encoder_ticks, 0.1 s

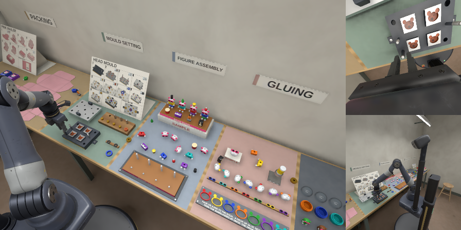R joints -43 41 88 0 51 44, 394 312 882, 0 0 -100, -3 -100 0, 21. Torso joints 491. Base. Camera 48 -525 1736, 61 29 -74, 43 -90 0
1560,2512,3055,2050,2627,2553,21,491,0,0,2048

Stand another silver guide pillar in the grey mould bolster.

1596,2498,3035,2050,2662,2517,21,491,0,0,2048
